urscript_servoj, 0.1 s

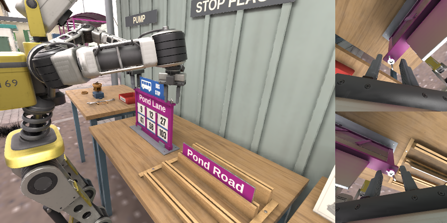R joints 105 43 -102 96 -79 87 -164, 469 -195 265, 0 0 -100, 58 -81 0, 41. L joints 119 30 -122 93 115 -73 165, 475 148 266, 0 0 -100, -92 -40 0, 41. Torso joints 436. Base. Camera -18 -779 493, 58 73 -35, 79 -61 3
servoj([1.8325, 0.7456, -1.7860, 1.6740, -1.3825, 1.5134, -2.8621]) # right
rq_move(160) # right
servoj([2.0687, 0.5235, -2.1316, 1.6149, 2.0041, -1.2808, 2.8844]) # left
rq_move(160) # left
set_torso([0.436])
set_base([0.000, 0.000, 0.0000])

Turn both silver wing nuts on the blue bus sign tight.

servoj([2.0689, 0.5246, -2.1307, 1.6151, 2.0045, -1.2809, 2.8871]) # left
